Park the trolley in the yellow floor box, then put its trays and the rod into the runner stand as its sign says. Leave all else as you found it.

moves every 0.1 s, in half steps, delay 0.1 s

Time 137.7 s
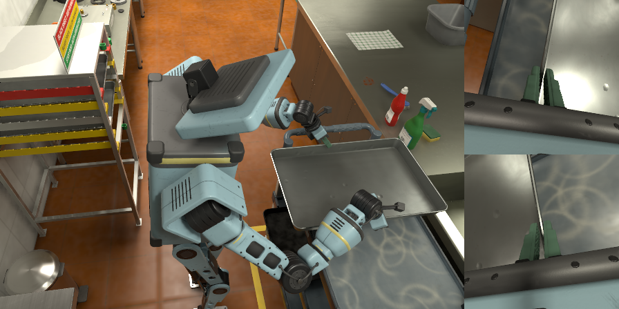C547 R638761419558577526516521403009e549746362 L607762511563578494516479404008e509751544

R437434486e493496465 L439434490
R432434483 L431434489
R432436483 L431434489
R432436483 L431434489
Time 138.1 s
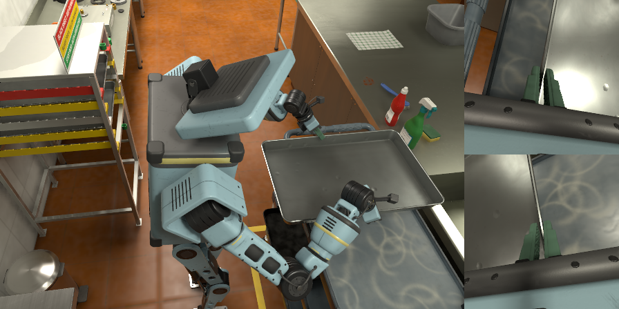C547 R626747417558577526515521403009e548745356 L595748508563577494516479404008e508750548

R436440483 L435438489e506480519
R459462489 L460460495500500498500e504482519
Le501492510
R500500498 L499500504
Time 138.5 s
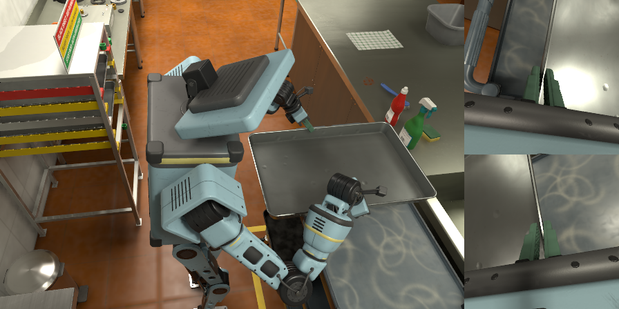C547 R614736414558577526516521404009e548744353 L583736505563577494516479403008e509746551

hold
hold
B500501499
B500503498
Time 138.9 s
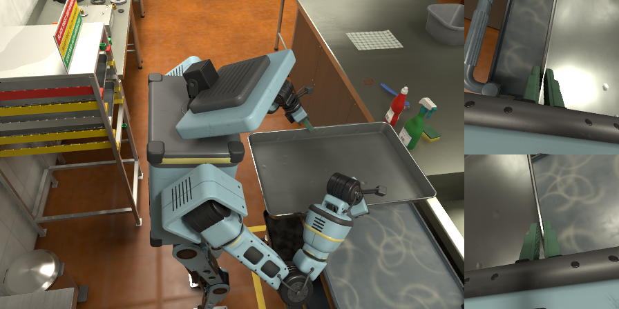C547 R614736414558577526516521403009e548744353 L583736505563577493516479404008e509746551

B499505497
B499507496
B499508495
B498510494
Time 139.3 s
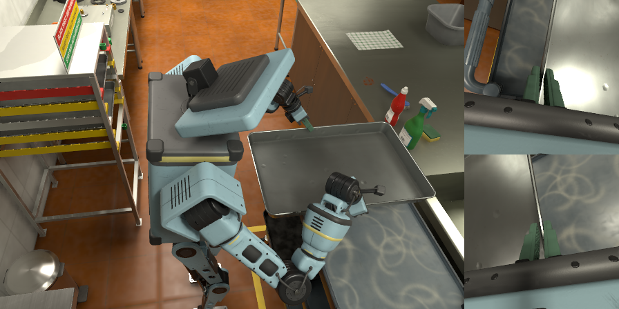C547 R613736415558577526515521403009e546744354 L583737506563577493515479403008e510746552

B498512493
B498514492
B498516491
B497518489
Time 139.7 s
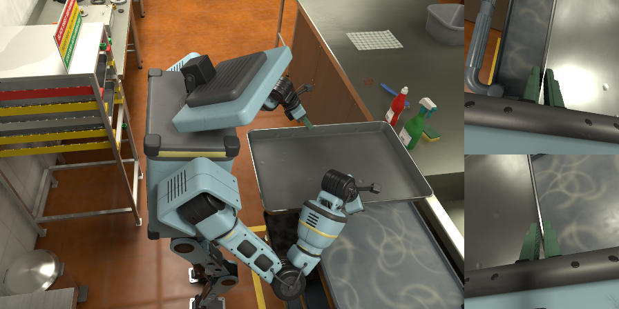C547 R611736417559577525513521403009e543744358 L582736509563577491513479403008e511746557

B497519488
B497521488
B497523487
B496524485
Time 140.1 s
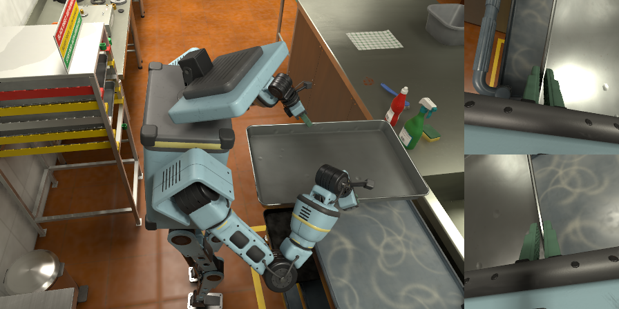C547 R607736420560577523509521403009e538744363 L582736513563577489509479403008e512746563

B496525485
B496527484
B496529483
B496530482
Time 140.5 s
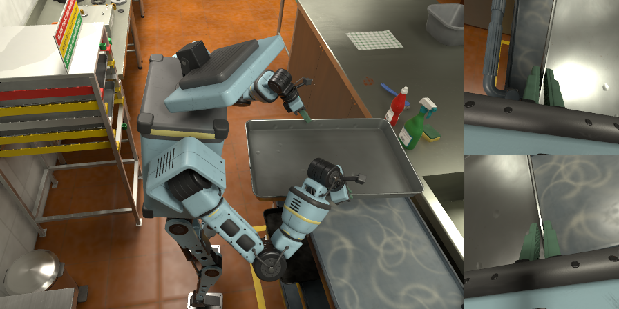C547 R603736425561577520505521402009e531744371 L582736519562577486505479402008e514746572

B496531481
B496533480
B495534480
B495534480
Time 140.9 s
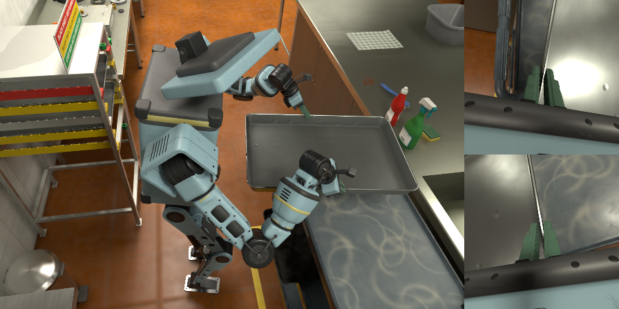C547 R598736431562577516499521402009e523744382 L583737526561577483499479402008e518746583

B495535479
B495536478
B495538477
B495538477
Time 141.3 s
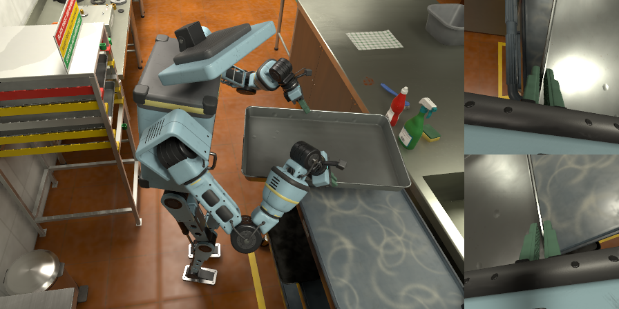C547 R593736438562577512493521403009e515744394 L584737534560577479493479402008e523746595

B495539477
B494539477
B494540476
B494540476
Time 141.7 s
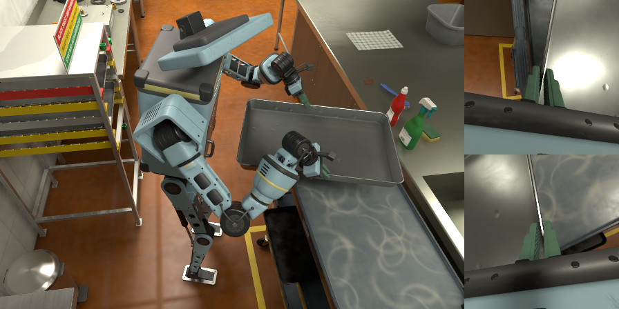C547 R588736447563577508486521403009e507744408 L585737543558577475486479403008e529746608

B495541476
B495541476
B495541475
B494541475
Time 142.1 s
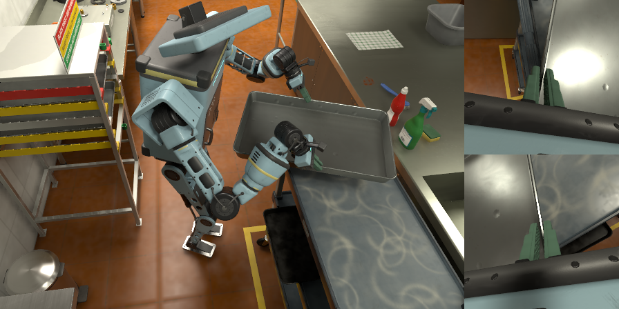C547 R583736456564577503479521405009e499744423 L588737552556577471479479404008e536746621

B494541475
B494541476
B495541476
B495541476
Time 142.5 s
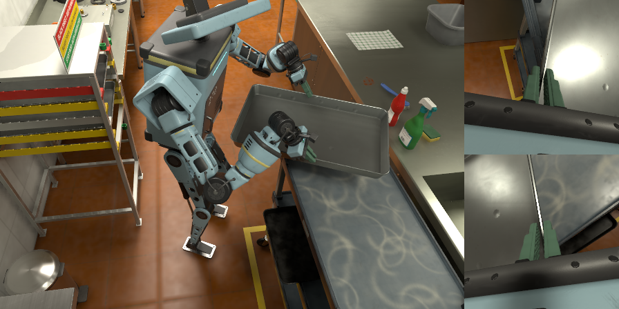C547 R579736465564577499472521406009e493744438 L590736561554577466472479406008e544746633

B494541476
B494540476
B495538477
B495538477
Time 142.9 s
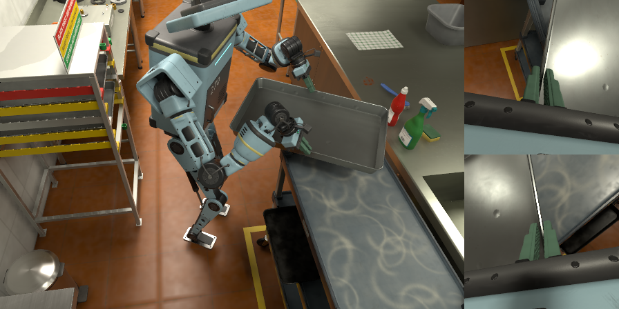C547 R575736475563577494465521409009e488744455 L594737569551577463465479409008e553746645

B495538477
B495537478
B495536478
B495535479
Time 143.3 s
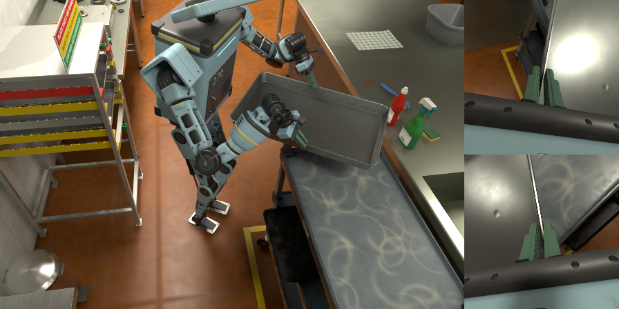C547 R573736484563577490459521411009e484744470 L598737577549577459459479411008e563746655

B495534480
B495533481
B496531481
B496530482
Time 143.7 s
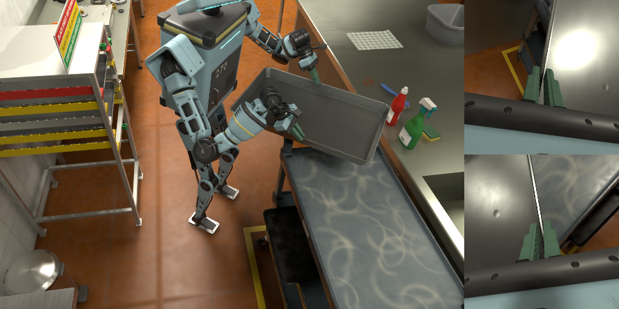C547 R571736492562577486454521414009e482744484 L602737584546577456454479414008e571746664

B496529483
B496527484
B496526484
B496525485
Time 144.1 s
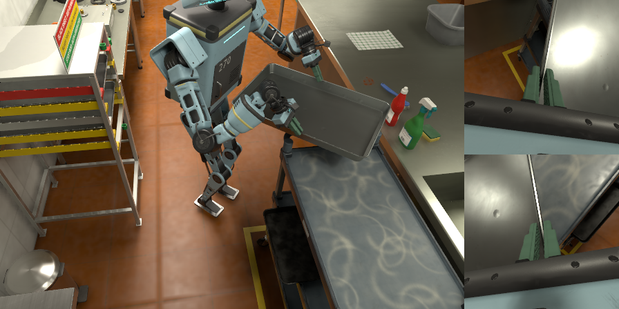C547 R570736500561577482449521416009e480744496 L606737589544577454449479416008e580746671

B497523486
B497522487
B497520488
B497518489
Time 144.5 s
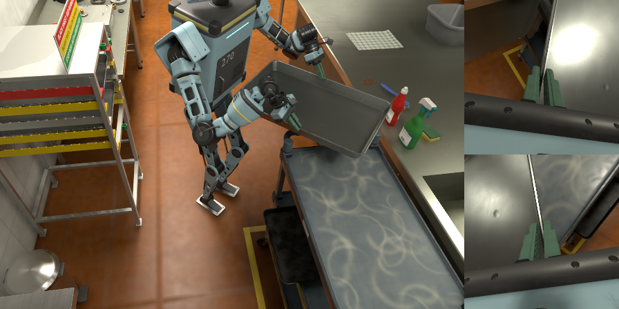C547 R570736505560577480446521419009e480744505 L609737593542577452446479419008e586746676

B498516491
B498514492
B498513492
B498511493
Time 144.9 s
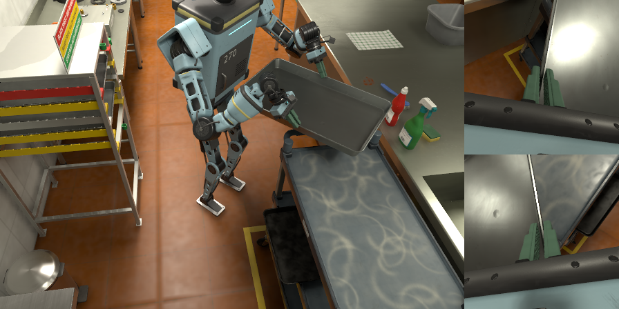C547 R570736510560577478443521420009e480744512 L612737596540577451443479420008e591746680

B499509495
B499507496
B499505497
B499503498
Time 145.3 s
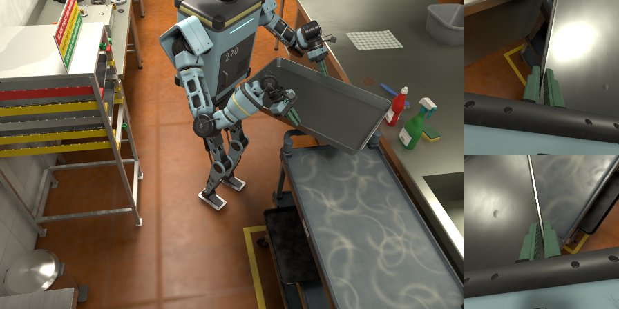C547 R569736512559577477442521421009e480744516 L613737598539577450442479421008e594746682

hold
B500501497
B500502493
B499505488
